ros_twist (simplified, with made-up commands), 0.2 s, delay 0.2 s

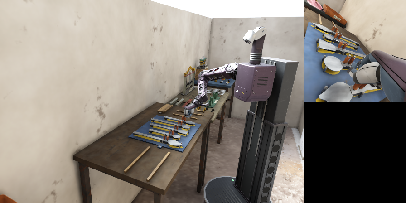R 394 -172 876, 27 20 -94, 93 18 31, 0, tips 29 55 86, 17 36 53, 4 34 54, -8 32 49, -19 31 46. Base. Camera 922 1104 1462, -20 -93 -32, -98 20 1

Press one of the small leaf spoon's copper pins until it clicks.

twist: {linear: {x: 0.000, y: -0.003, z: -0.027}, angular: {x: 0.00, y: 0.00, z: 0.00}}
gripper: {position: 0.000}
thumb: {thumb_x: 0.000, thumb_y: 0.000, thumb_z: 0.000}
index: {index_x: 0.000, index_y: 0.000, index_z: 0.000}
middle: {middle_x: 0.000, middle_y: 0.000, middle_z: 0.000}
ring: {ring_x: 0.000, ring_y: 0.000, ring_z: 0.000}
little: {little_x: 0.000, little_y: 0.000, little_z: 0.000}
cmd_vel: {linear: {x: 0.000, y: 0.000}, angular: {z: 0.00}}
